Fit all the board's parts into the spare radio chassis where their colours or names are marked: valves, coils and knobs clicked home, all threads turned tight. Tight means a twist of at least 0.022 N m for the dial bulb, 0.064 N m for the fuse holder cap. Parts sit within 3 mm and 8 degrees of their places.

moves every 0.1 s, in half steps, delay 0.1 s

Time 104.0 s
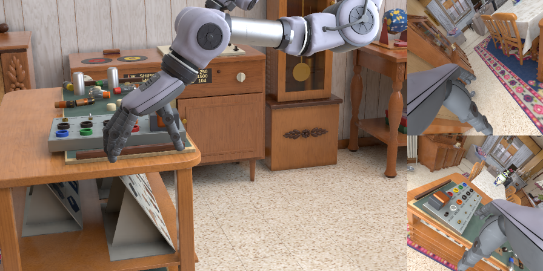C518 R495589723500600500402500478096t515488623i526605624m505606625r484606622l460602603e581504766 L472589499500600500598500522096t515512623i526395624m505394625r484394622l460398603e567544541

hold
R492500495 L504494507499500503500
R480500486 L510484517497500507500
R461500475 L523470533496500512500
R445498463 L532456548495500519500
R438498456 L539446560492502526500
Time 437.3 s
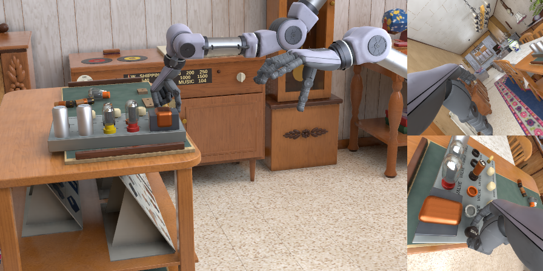C518 R474627695533594496411533531012t515528624i522567625m505544571r489540563l473538556e561572699 L540584572443580483580559512096t515512623i526395624m505394625r484394622l460398603e657590608

R507500503500602500500m500500497r500500497l500500498
R507500503500602500500
R507500500499600498500m500500497r500501497l500501498
R507500500499602498500
R506500499500602500500m500500497r500501498l500501498
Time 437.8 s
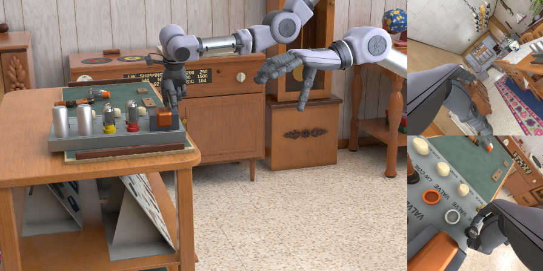C518 R475627695513594468483534593012t515528624i522567625m505544566r488541558l473538553e556566696 L540584572443580483580559512096t515512623i526395624m505394625r484394622l460398603e657590608

R506500499500602500500
R505500497499604498500t502506499i499494499m500501498r500501499l500501498
R504498495499602498500t504503499i500497499m500501500r500501500l500501499
R504498495500590500500t505505499i500497500m500501501r500501501l500500501
R502500496500568500500t505504499m500500502r500500502
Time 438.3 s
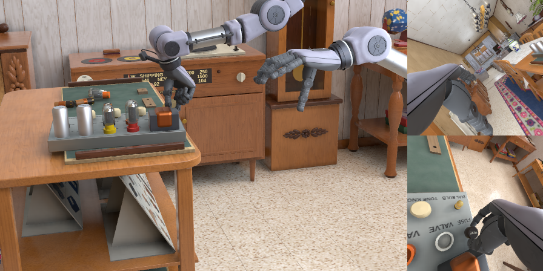C518 R475627694484594470560534572013t513527624i522566625m505544563r488542557l472540551e548557695 L540584572443580483580559512096t515512623i526395624m505394625r484394622l460398603e657590608

R498498501500542500500t504506499
R498498504t504507499i500495499
R498498504500504500500t504508498i499493498r500500499l500500499
Rt504510498i499492498m500500499r500501498l500501499
Rt504511497i499492497m500500498
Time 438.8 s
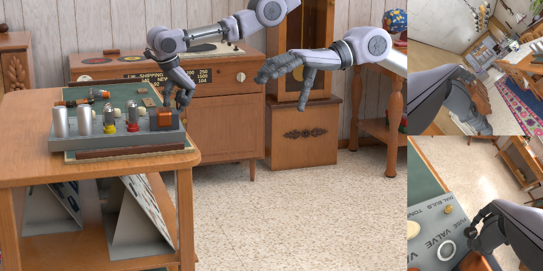C518 R476627694475594477581533548013t514527624i522566625m505544565r488542558l472539553e545553696 L540584572443580483580559512096t515512623i526395624m505394625r484394622l460398603e657590608

Rt502505499i499496499m500500499r500500499
Rt500499500i500501500m500500501r500499502l500499501
Rr500499502
Ri500501500
Rt501499500i500501500
Ri500502500
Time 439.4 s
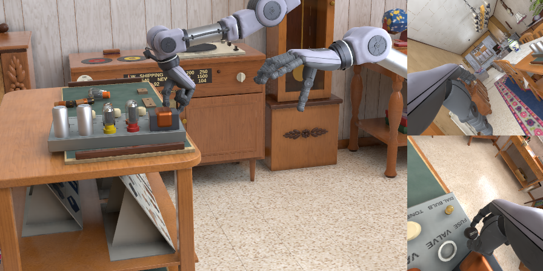C518 R475626694475594477581533548016t513525624i522567625m505544565r488542558l473539553e545553696 L540584572443580483580559512096t515512623i526395624m505394625r484394622l460398603e657590608

Rt500497500i500503500
Rt500497500
Rt500498500
Rt501499500i500501500m500499504r500499503l500499503
Rm500500506r500499505l500499505
Rm500499507r500499505
Rt501500500m500500505r500499504l500500504
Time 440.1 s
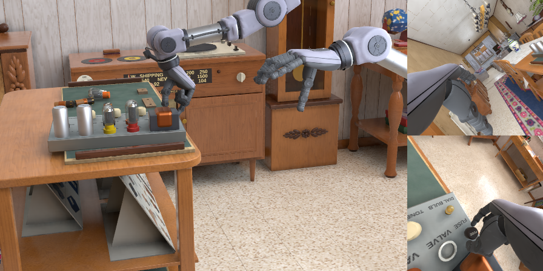C518 R475627694475594477581533548020t514522624i523570625m505544568r489541561l473538555e545553696 L540584572443580483580559512096t515512623i526395624m505394625r484394622l460398603e657590608

Rm500500503r500499503
R500490500m500500502
R500474500
R499458498498496501500
R499448498499488505500
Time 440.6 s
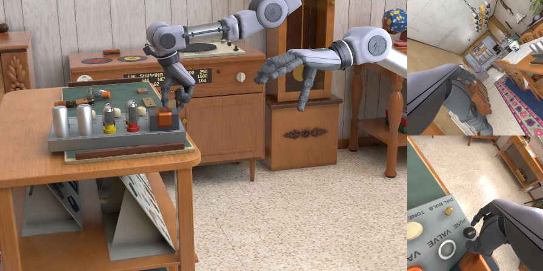C518 R475624694474594477581534548020t515522624i523570625m505543574r489540566l473538559e546555696 L540584572443580483580559512096t515512623i526395624m505394625r484394622l460398603e657590608

R497446499494476513500
R495456499489460521500
R493464500487450524500
R492468498484450524500
R493472500485458518500
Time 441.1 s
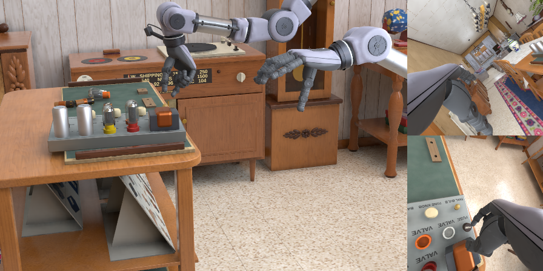C518 R474611693470588462559548565020t515522624i523570625m505543574r489540566l473538559e554565697 L540584572443580484580559512096t515512623i526395624m505394625r484394622l460398603e657590608

R494478501489468513500
R496488498494480509500
hold
hold
hold
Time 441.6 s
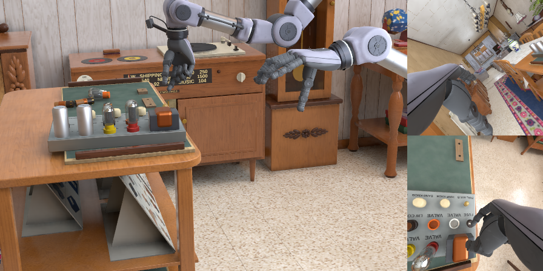C518 R473606692472581448535559572020t515522624i523570625m505543574r489540566l473538559e557569700 L540584572443580483580559512096t515512623i526395624m505394625r484394622l460398603e657590608

Ri500501500
Rt500496501i500506501m500500504
Rt500486502i502517502m500505523
Rt500474501i502526501m500528544
Rt500471498i502525498m500552544
Rt500479497i502517498m500553528
Rt500489497i501510497m500538508
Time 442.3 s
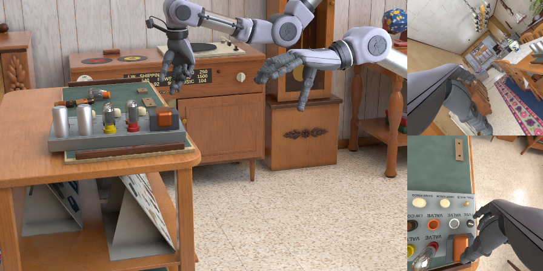C518 R473606692472581448535559572067t515499626i525596627m505567617r489540566l473538559e557569700 L540584572443580483580559512096t515512623i526395624m505394625r484394622l460398603e657590608

Rm500518501
hold
Ri500501500m500503500
B501496503
B503484511
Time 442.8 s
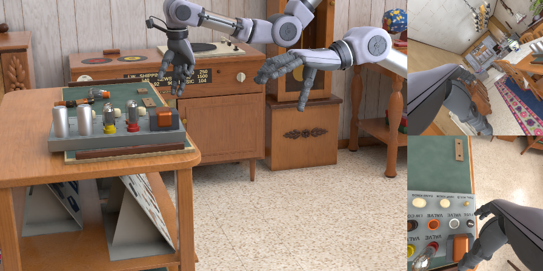C518 R473606692472581448535559572096t515488623i526606624m505606626r489540566l473538559e557569700 L540584572443580483580559513096t515512623i526395624m505394625r484394622l460398603e657590608

B506469521
R498498508500500500500 B509456531
R497498507 B511447537
B511444539
B511447537
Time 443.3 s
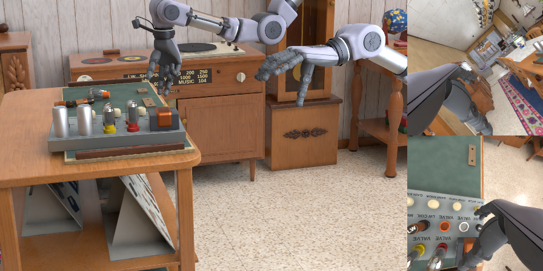C518 R461606695478581445528559576096t515488623i526606624m505606626r489540566l473538559e547569710 L541584582445580478578559521096t515512623i526395624m505394625r484394622l460398603e654590626

B510453533
B507463526
B504477516
B502490508
B500491507
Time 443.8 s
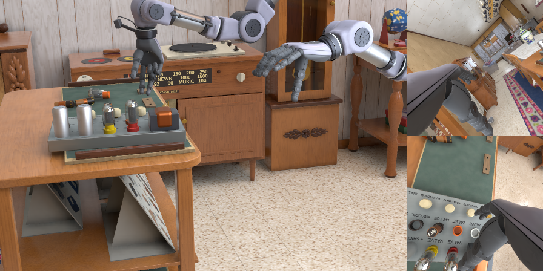C518 R450606697483581443520559578096t515488623i526606624m505606626r489540566l473538559e532569721 L541584593447580472575559528096t515512623i526395624m505394625r484394622l460398603e648590650

B499479514
B500463523
B500451531
B501443536
B501441538
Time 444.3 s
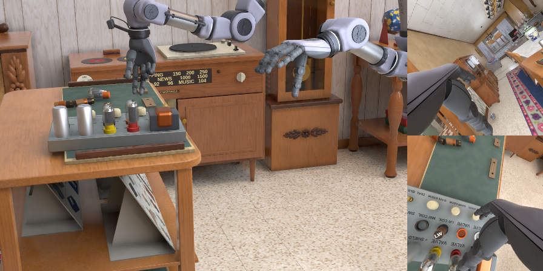C518 R445606699488580442514559579096t515488623i526606624m505606626r489540566l473538559e525569728 L543584602450580468573559534096t515512623i526395624m505394625r484394622l460398603e646590665

B500445535
B500453530
B500465522
B500480513
B499491506
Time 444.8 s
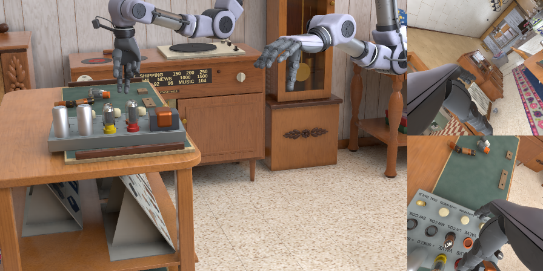C518 R434605703494581441505559580096t515488623i526606624m505606626r489540566l473538559e511569742 L543584618453580463569559542096t515512623i526395624m505394625r484394622l460398603e638590694

B497489508
B494476517
B492461528
B490450535
B489445539
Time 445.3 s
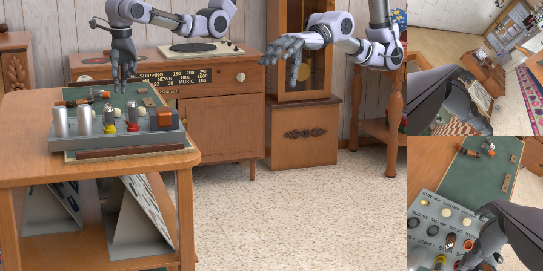C518 R433606704497580441501559580096t515488623i526606624m505606626r489540566l473538559e506569748 L546584624455580461566559546096t515512623i526395624m505394625r484394622l460398603e636590707

B489446538
B490451534
B491460528
B494473520
B497488509
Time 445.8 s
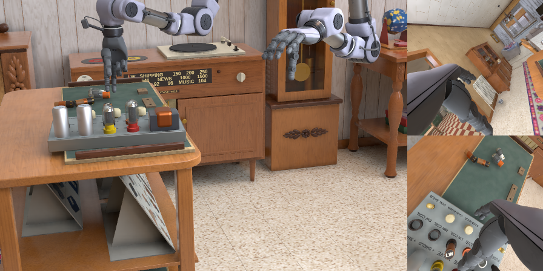C518 R427606709506581441489559580096t515488623i526606624m505606626r489540566l473538559e494569761 L549584646461580455559559555096t515512623i526395624m505394625r484394622l460398603e628590738

B497492506
B492483513
B487469523
B482456531
B479448536
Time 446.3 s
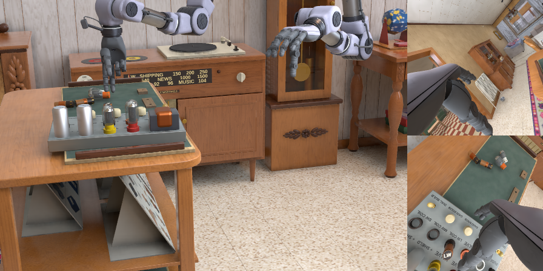C518 R426606710509580441485559579096t515488623i526606624m505606626r489540566l473538559e490569766 L552584655464580453556559558096t515512623i526395624m505394625r484394622l460398603e625590750

B478447538
B479449537
B482456531
B487467524
B492481515
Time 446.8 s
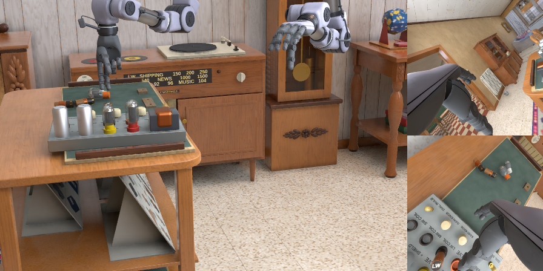C518 R423606717517581443474559576096t515488623i526606624m505606626r489540566l473538559e479569781 L555584679471580448548559565096t515512623i526395624m505394625r484394622l460398603e615590783

hold
hold
hold
hold
hold
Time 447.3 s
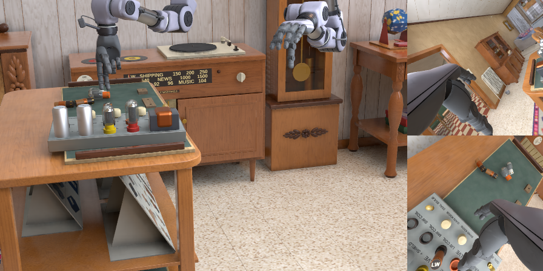C518 R423606717518580443473559576096t515488623i526606624m505606626r489540566l473538559e477569783 L556584681472580448547559565096t515512623i526395624m505394625r484394622l460398603e613590789

hold
hold
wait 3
R496502509498490497500t500509501i499494501m500497499
R492504521493476493500t500512501i499490501m500493499
R482506536489462486500t500514501i499488501m500490500
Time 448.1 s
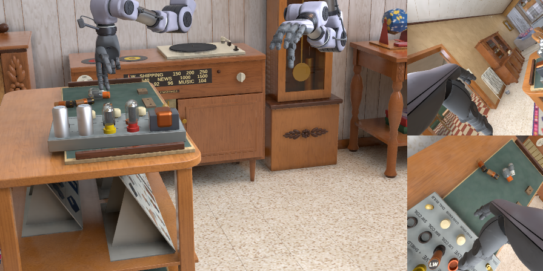C518 R423606718522579443470561573096t515492624i526602625m505604625r489540566l473538559e476569784 L556584681472580448547559565096t515512623i526395624m505394625r484394622l460398603e613590789

R479508546487450482500t500512500i499489500m500489500
R476510552483442480500t500511501i499490500m500489501
R477510554479440480500t500512500i499489500m500489500
R474510558474440481500t500506500i499489500m500489500
R474512561471442483500t500504500i499490500m500489500
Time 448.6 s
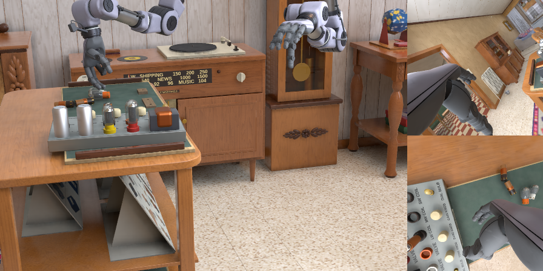C518 R419608730557566451453575547064t515509625i524586625m505589625r489540566l473538559e463572798 L556584681471580448547559565096t515512623i526395624m505394625r484394622l460398603e613590789

R475512560468446486500t500503500i500496500m500495500
R478512560465448489500t500503500i500497500m500495500
R477512563459448490500t500503500m500497500
R476512564455452495500t500501500i500498500m500499500
R475512567451454500500t500506499i500496499m500497499r500500499l500500499
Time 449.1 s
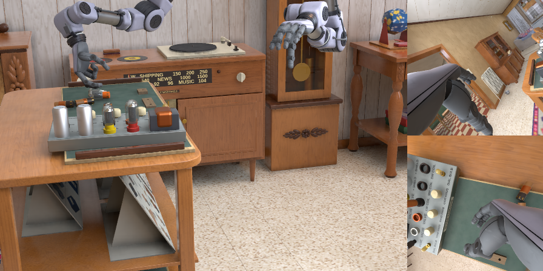C518 R414610749586543474453587489047t515515624i523577626m505578625r489540566l473538559e449570816 L556584681471580448547559565096t515512623i526395624m505394625r484394622l460398603e613590789

R476510568449458505500t500502500i500500499m500499500r500500501l500499501
R479510569449462508500t500504500i500499500m500497500r500501500l500499500
R478510572447464513500t500499501i500502501m500500501r500500501l500500501
R478510572446470519500t500499500
R478510575445474524500i500501500m500501500
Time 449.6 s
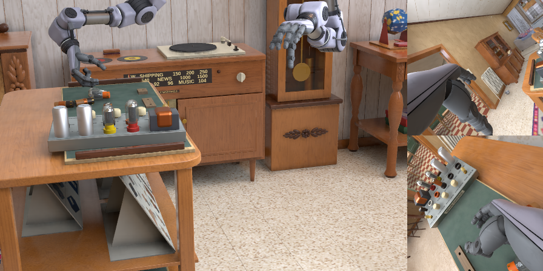C518 R408613768590542488461564434043t515518625i523576626m505576625r489540566l473538559e442566834 L556584681471580448547559565096t515512623i526395624m505394625r484394622l460398603e613590789

R480508578446476531500
R480508578448480534500
R480508578450486537500
R482508581452488544500
R484506578458492547500
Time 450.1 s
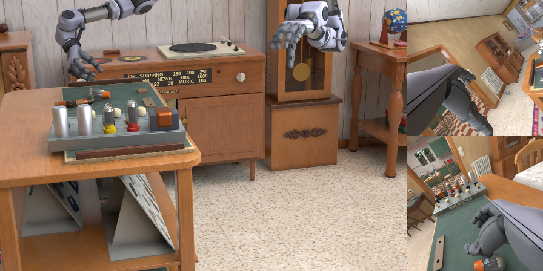C518 R402616789576561479465511407044t515517624i523576625m505577625r489540566l473538560e439559857 L556584681471580448547559565096t515512623i526395624m505394625r484394622l460398603e613590789

R484506570463494546500
R486506569466496549500
R489508563472498545500
R491518555478498541500
R491530543483500534500
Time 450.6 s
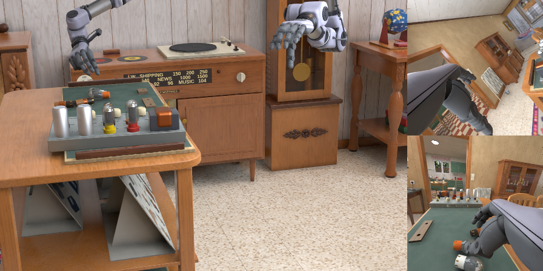C518 R398618806548579461473471408044t515517624i523576625m505577625r489540566l473538560e439546877 L556584681471580448547559565096t515512623i526395624m505394625r484394622l460398603e613590789

R497536525489500521500
R500538512495498508500
R501524502
hold
hold
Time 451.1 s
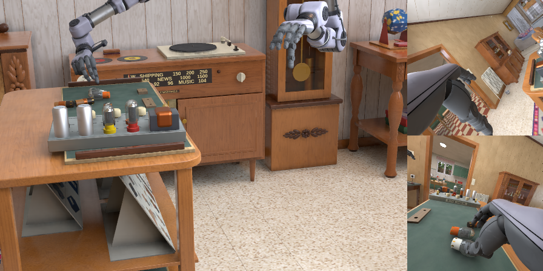C518 R396626812535582455480459411044t515517624i523576625m505577625r489540566l473538560e442550876 L556584681472580448547559565096t515512623i526395624m505394625r484394622l460398603e613590789

R500500500
hold
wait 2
R502500499
hold
hold
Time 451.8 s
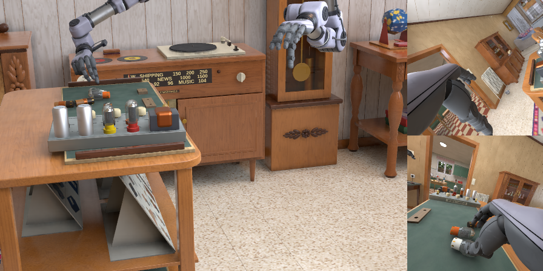C518 R396626812535582455480460411044t515517624i523576625m505577625r489540566l473538560e442550876 L556584681472580448547559565096t515512623i526395624m505394625r484394622l460398603e613590789

hold
R498514501
R497530499
R499540498499502498500
R497542499t500502500i500498500m500498500
R498536501499500498500t500505500i500495500m500495500
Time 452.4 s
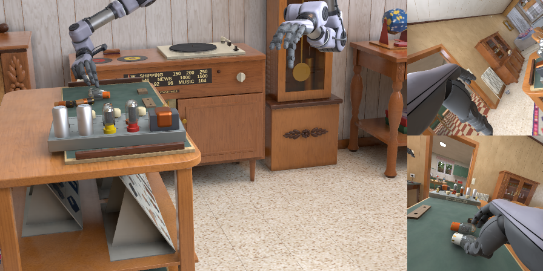C518 R396630812535582455479460411044t515517624i523576625m505577625r489540566l473538560e442555871 L556584681472580448547559565096t515512623i526395624m505394625r484394622l460398603e613590789

R499526498
R500514500t500504500i500495500m500495500
R500504500t500504500i500495500m500495500
Ri500495500m500495500
Rt500504500i500495500m500495500
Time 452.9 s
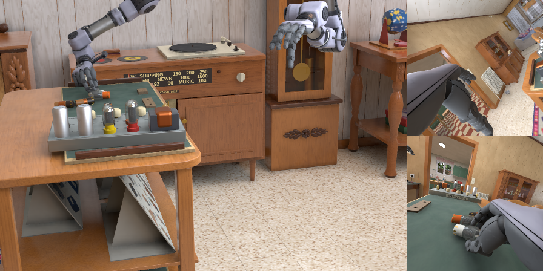C518 R396637812536581454479459411032t515523624i523570625m505570625r489540566l473538560e442559864 L556584681472580448547559565096t515512623i526395624m505394625r484394622l460398603e613590789

Rt500499500i500501500m500495500
Rt501514496i499493498m500494497r500500499l500500499
Rt503530490i499486495m500487494r500500497l500500497
Rt504541482i498479493m500482491
R500498500t504539483r500500497
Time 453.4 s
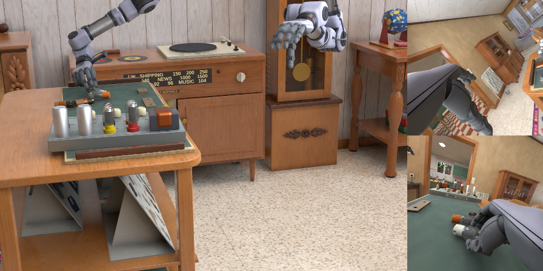C518 R396637812536581454479459411027t515525624i522567625m505567625r489540566l473538559e442559864 L556584681472580448547559565096t515512623i526395624m505394625r484394622l460398603e613590789

R500486500t505539483i498479493m500480491r500500497l500500498
R500472500r500500497l500500498
R500464500r500500497l500500498
R500468500r500500497l500500498
R500480500
